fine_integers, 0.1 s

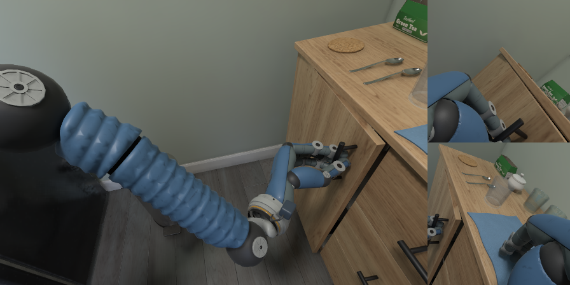R 682 -301 835, 0 0 -100, 100 0 0, 154, tips 26 -17 196, 37 167 199, 7 168 200, -22 168 194. L 836 -89 678, 72 -67 -17, -68 -73 0, 0, tips 27 -67 196, 38 -84 199, 8 -87 198, -22 -93 194. Camera 418 -94 1144, 49 49 -72, 59 -79 -14
68183,-30081,83505,-22187,-22209,11,15360,2630,-1731,19637,3712,16702,19851,696,16783,19960,-2207,16840,19372,83565,-8925,67782,19560,-7704,16466,0,2691,-6683,19613,3822,-8404,19938,767,-8703,19805,-2191,-9275,19362

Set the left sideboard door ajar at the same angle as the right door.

68164,-30056,83510,-22206,-22218,17,15360,2630,-1731,19637,3712,16702,19851,695,16783,19960,-2208,16840,19372,81340,-5750,67692,18956,-8349,15893,0,2972,-9344,18470,3617,-6505,19149,725,-8119,19461,-2118,-8682,19181
